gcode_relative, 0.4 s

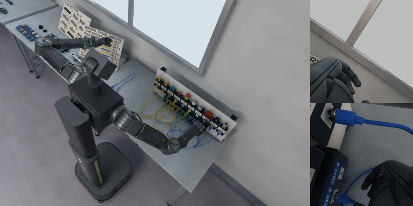R 582 -464 75, 55 56 -62, -6 -71 -70, 14, tips 14 21 91, 14 58 91, 5 37 65, -8 33 56, -18 33 50. L 506 400 389, 55 -79 -26, -82 -57 0, 14, tips 14 -21 91, 14 -58 91, 5 -37 62, -8 -33 56, -18 -33 50. Base. Camera -328 -618 1390, 51 32 -79, 66 -74 13

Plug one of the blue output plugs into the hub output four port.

T1 G91 G1 X-9.9 Y-0.4 Z2.9 A0.0 B0.0 C0.0 S13.7
T1 M100 (middle) -0.5 1.1 0.2
T2 G91 G1 X-0.1 Y-0.3 Z-0.1 A0.0 B0.0 C0.0 S14.3
